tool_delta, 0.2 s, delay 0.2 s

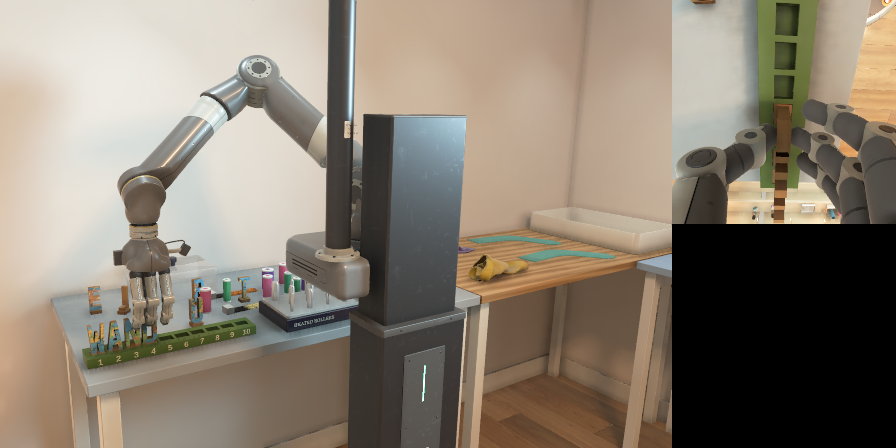R -412 465 1203, 0 100 -2, 53 -2 -85, 10, tips 0 -18 177, 30 26 178, 0 15 179, -30 26 178. Base. Camera 555, 0 21 98, 100 -2 0

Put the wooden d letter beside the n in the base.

R500499499500500500511t500492499i500506500m500507499r500506500
